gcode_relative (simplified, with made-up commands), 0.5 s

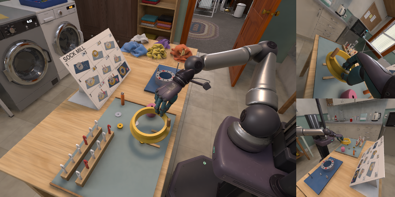R 401 59 127, 11 25 -96, 41 87 28, 5, tips 15 35 123, 24 55 126, 7 55 125, -10 41 58, -22 40 53. Base. Camera 286 516 624, 28 -69 -67, -90 -43 7

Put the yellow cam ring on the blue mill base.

G91 G1 X29.1 Y-142.4 Z18.0 A1.2 B-0.1 C-1.1 S0.0
M100 (ring) -0.4 2.0 -2.3
M100 (little) -0.8 2.1 -2.2
